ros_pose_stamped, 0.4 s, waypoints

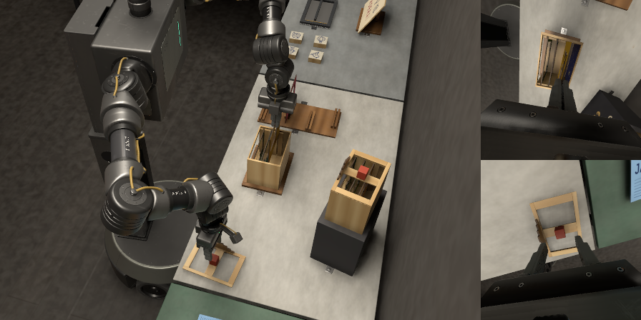R 341 -474 97, 0 0 -100, -23 -97 0, 54. L 470 -76 244, 0 1 -100, 99 -12 0, 2. Camera 543 -1246 1428, -10 64 -76, 99 16 0
right_pose: {position: {x: 0.3410, y: -0.4738, z: 0.0968}, orientation: {x: 0.994, y: -0.114, z: -0.002, w: 0.001}}
right_gripper: {position: 0.0540}
left_pose: {position: {x: 0.4701, y: -0.0756, z: 0.2436}, orientation: {x: -0.749, y: -0.662, z: -0.003, w: 0.003}}
left_gripper: {position: 0.0017}

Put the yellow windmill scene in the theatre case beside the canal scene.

right_pose: {position: {x: 0.3411, y: -0.4739, z: 0.0967}, orientation: {x: 0.994, y: -0.114, z: -0.002, w: 0.002}}
left_pose: {position: {x: 0.4705, y: -0.0744, z: 0.1873}, orientation: {x: -0.750, y: -0.662, z: -0.002, w: 0.002}}
left_gripper: {position: 0.0004}
